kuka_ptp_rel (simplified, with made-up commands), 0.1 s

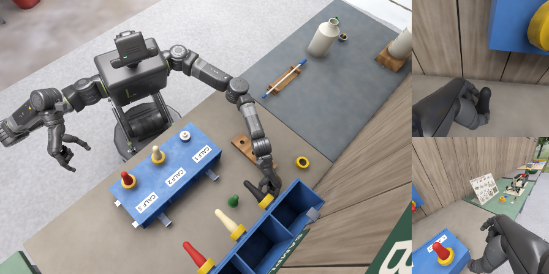R joints 123 75 -50 127 81 -107 108, 443 -325 272, 50 40 -77, 62 -78 0, 49, tips 15 3 124, 15 90 125, 7 43 74, -10 41 66, -21 39 60. L joints 103 32 -81 49 -109 42 -109, 839 260 40, 37 -54 -75, -82 -57 0, 20, tips 15 -23 125, 15 -71 126, 7 -44 74, -10 -40 66, -21 -39 60. Torso joints 114. Base. Camera 940 -136 1150, -38 25 -89, 48 88 4

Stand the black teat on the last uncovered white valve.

R: GRIP(48.3)
L: GRIP(12.3)
L: SET_thumb({thumb_x 0.0, thumb_y -1.9, thumb_z 0.0})
L: SET_index({index_x 0.0, index_y 2.5, index_z 0.0})
